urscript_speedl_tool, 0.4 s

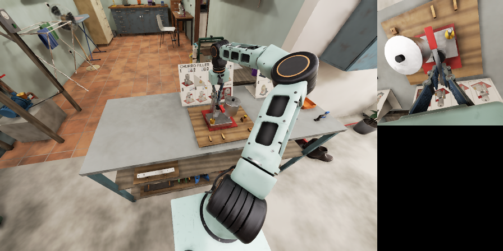R 179 483 643, 13 99 2, -97 13 -20, 11. Base. Camera 656, 0 75 66, 100 0 0

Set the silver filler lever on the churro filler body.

speedl(in_tool([0.000, -0.008, 0.021, -0.29, 0.00, 0.01]), a=5)
rq_move(255)
set_base([0.000, 0.000, 0.000])
